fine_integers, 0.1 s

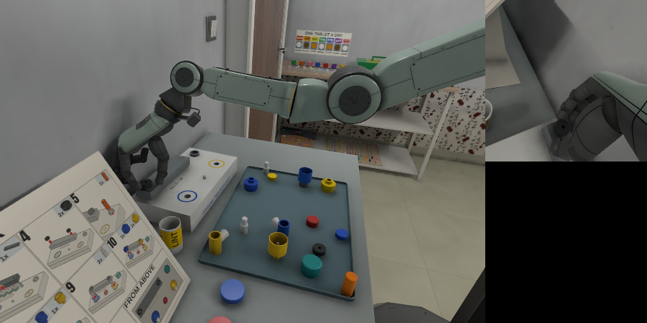R 877 22 904, 0 1 -100, 90 44 0, 36, tips 19 24 149, 31 74 150, 8 85 150, -14 48 80. Base. Camera 581 572 1291, 10 -87 -49, -99 -13 4
87728,2167,90442,-16539,-26636,-78,3575,1928,2446,14884,3078,7355,15022,806,8508,15010,-1356,4809,7989,0,0,0

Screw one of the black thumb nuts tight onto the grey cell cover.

87716,2093,90382,-19543,-24539,-12,2141,2029,3808,14684,2977,6928,14868,806,7900,14859,-1356,4809,7689,3,0,3
